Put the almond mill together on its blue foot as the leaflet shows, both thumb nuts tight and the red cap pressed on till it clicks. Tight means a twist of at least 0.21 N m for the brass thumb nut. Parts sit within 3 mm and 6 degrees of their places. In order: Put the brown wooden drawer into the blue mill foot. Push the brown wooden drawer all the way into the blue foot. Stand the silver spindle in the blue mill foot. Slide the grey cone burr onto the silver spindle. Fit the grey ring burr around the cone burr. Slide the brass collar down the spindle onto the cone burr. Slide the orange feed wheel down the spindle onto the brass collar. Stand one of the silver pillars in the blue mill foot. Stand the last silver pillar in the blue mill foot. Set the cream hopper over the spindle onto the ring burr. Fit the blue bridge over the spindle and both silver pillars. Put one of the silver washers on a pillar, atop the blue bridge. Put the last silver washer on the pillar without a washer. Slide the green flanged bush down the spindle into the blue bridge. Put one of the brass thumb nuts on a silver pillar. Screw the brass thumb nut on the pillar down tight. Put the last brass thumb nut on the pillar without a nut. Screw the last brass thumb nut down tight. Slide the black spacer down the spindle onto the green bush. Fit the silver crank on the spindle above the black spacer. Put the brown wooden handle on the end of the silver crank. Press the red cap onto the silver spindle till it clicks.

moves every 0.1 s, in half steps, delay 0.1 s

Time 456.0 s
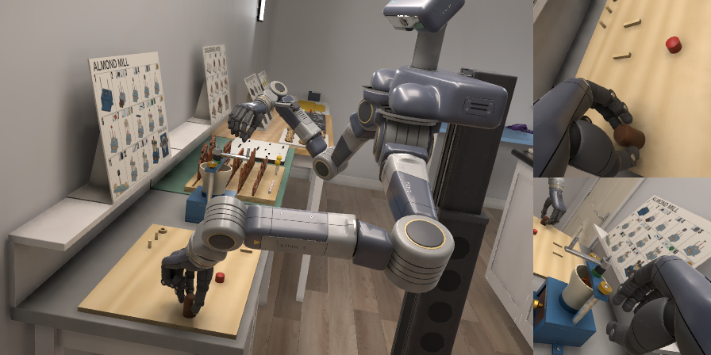C517 R495586627473585455461447425020t515530624i521564625m504564625r488565622l472567609e570604647 L483630457500600500555500417024t515472625i524433625m507433625r490459566l479460560e571578425

Lt500495500i500505500m500505500
Lt500499500i500501500m500501500
Lt501494498i499503499m500502499l500500499
Lt501488496i499505498m499505498r500500497l500500497
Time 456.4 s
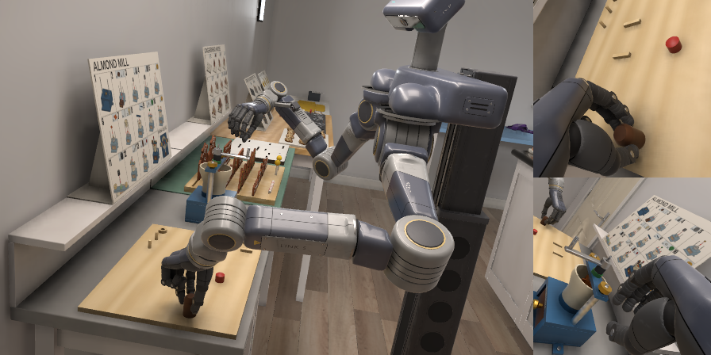C517 R495586627473585455461447425020t515530624i521564625m504564625r488565622l472567609e570604647 L483630457500600500555500417021t515471625i524436626m507435625r490459566l479460559e571579425

Lt502484495i499507498m499507497
Lt501486496r500500497l501500497
Li498508498r500500497l501499498
Ll500500498
